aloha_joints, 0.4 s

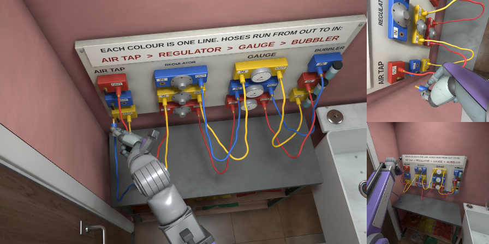R joints -19 113 43 1 -62 142, 691 230 453, 75 65 -13, 22 -43 -87, 0, tips 17 39 122, 16 61 122, 7 33 70, -8 29 64, -17 31 56. Torso joints 686. Base. Camera 327 128 1277, 38 -9 -92, -24 -97 0
[-0.328, 1.971, 0.043, 0.013, -1.082, 2.481, 0.00, 0.017, 0.039, 0.122, 0.016, 0.061, 0.122, 0.007, 0.033, 0.070, -0.008, 0.029, 0.064, -0.017, 0.031, 0.056, 0.686, 0.000, 0.000, 0.000]

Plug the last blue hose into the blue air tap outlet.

[-0.158, 1.926, 0.045, 0.269, -1.073, 2.543, 0.00, 0.021, 0.066, 0.109, 0.021, 0.034, 0.112, 0.007, 0.033, 0.071, -0.008, 0.029, 0.063, -0.016, 0.031, 0.057, 0.686, 0.000, 0.000, 0.000]
